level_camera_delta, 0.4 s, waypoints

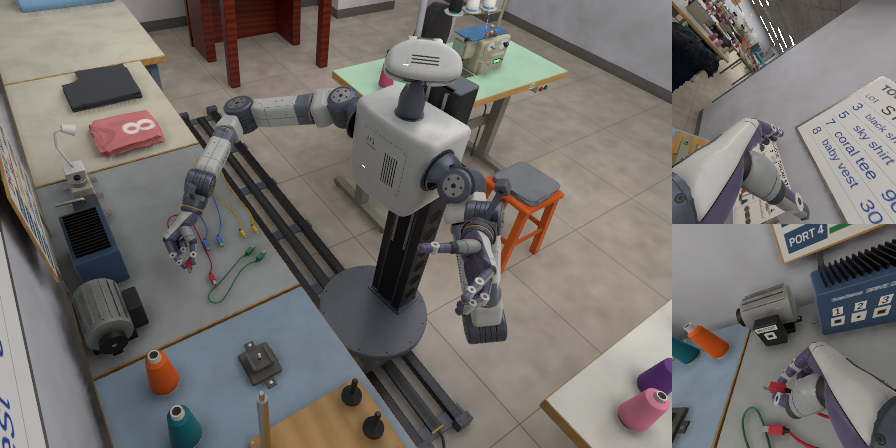R -325 977 790, 41 59 -69, -91 22 -35, 3, tips 15 33 124, 16 57 126, 7 45 64, -10 43 57, -22 41 52. L 228 584 478, -88 -13 -45, -46 -1 89, 96, tips 15 12 123, 21 -106 124, 4 -106 125, -13 -107 122, -28 -104 102. Base. Camera 1851, 6 71 70, 100 -8 0

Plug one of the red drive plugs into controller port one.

R473500521493529459498t500507498i501492498m500499500r500500500l501499501 L500500500 B500500500
